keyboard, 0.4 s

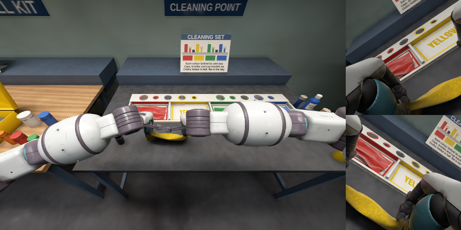R 62 528 381, 0 100 1, 1 -1 100, 0, tips 21 55 150, 31 66 153, 6 68 152. L -123 527 390, 1 100 1, 0 1 -100, 0, tips 22 -50 151, 30 -70 154, 6 -69 153. Base. Head 0 46. Camera 634, 0 72 70, 100 0 0

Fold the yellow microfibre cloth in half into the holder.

R> d33 r34 w20 L> d32 r33 w15
